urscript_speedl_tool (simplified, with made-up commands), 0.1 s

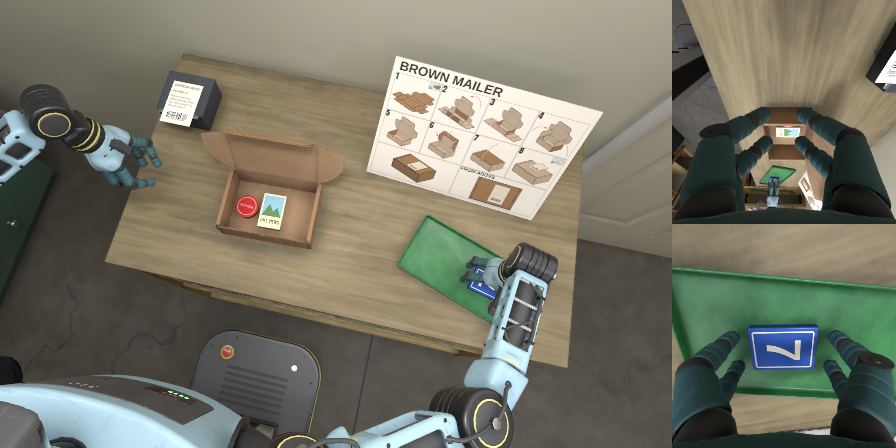R 351 995 143, -1 100 0, -89 0 46, 92, tips 19 -54 131, 19 55 131, -19 54 131, -19 -54 131. L -390 823 347, 30 95 -6, 18 0 98, 25, tips 19 20 131, 19 -21 131, -19 -21 131, -19 21 131. Base. Camera 1840, 0 96 27, 100 0 0

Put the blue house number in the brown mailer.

right: speedl(in_tool([0.000, 0.000, 0.000, 0.00, 0.00, 0.00]), a=5)
right: rq_move(44)
right: set_thumb([0.000, 0.000, 0.000])
right: set_index([0.000, 0.000, 0.000])
right: set_middle([0.000, 0.000, 0.000])
right: set_ring([0.000, 0.000, 0.000])
left: speedl(in_tool([0.000, 0.000, 0.000, 0.00, 0.00, 0.00]), a=5)
left: rq_move(199)
left: set_thumb([0.000, 0.000, 0.000])
left: set_index([0.000, 0.000, 0.000])
left: set_middle([0.000, 0.000, 0.000])
left: set_ring([0.000, 0.000, 0.000])
set_base([0.000, 0.000, 0.00])
